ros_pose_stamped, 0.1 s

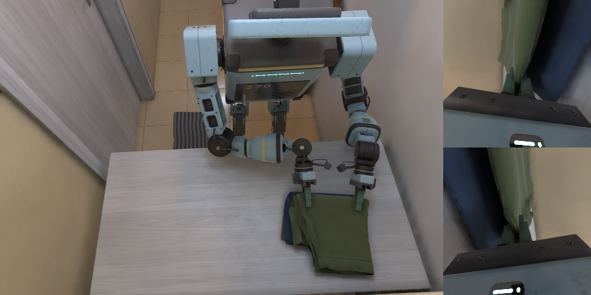R 496 110 79, 88 4 -47, 47 1 88, 10. L 519 289 78, 86 -20 -47, -46 12 -88, 10. Base. Camera 805 -189 1153, -46 -1 -89, 4 100 -3
right_pose: {position: {x: 0.4963, y: 0.1097, z: 0.0791}, orientation: {x: 0.594, y: 0.616, z: 0.377, w: 0.353}}
right_gripper: {position: 0.0096}
left_pose: {position: {x: 0.5186, y: 0.2888, z: 0.0778}, orientation: {x: -0.529, y: 0.675, z: -0.401, w: 0.322}}
left_gripper: {position: 0.0102}
base: {forward: 0.0000, left: 0.0000, turn_left: 0.000}

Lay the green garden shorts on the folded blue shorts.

right_pose: {position: {x: 0.4906, y: 0.1082, z: 0.0729}, orientation: {x: 0.591, y: 0.614, z: 0.382, w: 0.358}}
right_gripper: {position: 0.0058}
left_pose: {position: {x: 0.5134, y: 0.2883, z: 0.0726}, orientation: {x: -0.526, y: 0.671, z: -0.407, w: 0.327}}
left_gripper: {position: 0.0054}
base: {forward: -0.0001, left: -0.0001, turn_left: 0.000}
